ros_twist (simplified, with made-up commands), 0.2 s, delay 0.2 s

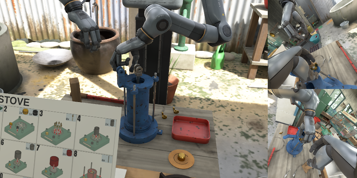R 468 -186 343, -1 1 -100, 60 80 0, 23, tips 17 27 123, 25 66 124, 6 67 124, -13 40 66. L 475 -55 266, 3 -8 -100, -26 96 -8, 34, tips 16 -21 123, 26 -72 124, 6 -72 124, -13 -40 67. Base. Camera 1312 126 685, -85 -15 -51, -17 98 0

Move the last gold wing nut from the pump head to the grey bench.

right_twist: {linear: {x: 0.000, y: 0.000, z: 0.000}, angular: {x: 0.00, y: 0.00, z: 0.00}}
right_gripper: {position: 0.023}
right_thumb: {thumb_x: 0.000, thumb_y: 0.000, thumb_z: 0.000}
right_index: {index_x: 0.000, index_y: 0.000, index_z: 0.000}
right_middle: {middle_x: 0.000, middle_y: 0.000, middle_z: 0.000}
right_ring: {ring_x: 0.000, ring_y: 0.000, ring_z: 0.000}
left_twist: {linear: {x: 0.000, y: 0.000, z: 0.000}, angular: {x: 0.00, y: 0.00, z: 0.00}}
left_gripper: {position: 0.032}
left_thumb: {thumb_x: -0.001, thumb_y: -0.011, thumb_z: 0.000}
left_index: {index_x: -0.001, index_y: 0.011, index_z: 0.000}
left_middle: {middle_x: 0.000, middle_y: 0.008, middle_z: 0.000}
left_ring: {ring_x: 0.000, ring_y: 0.000, ring_z: 0.000}
cmd_vel: {linear: {x: 0.000, y: 0.000}, angular: {z: 0.00}}
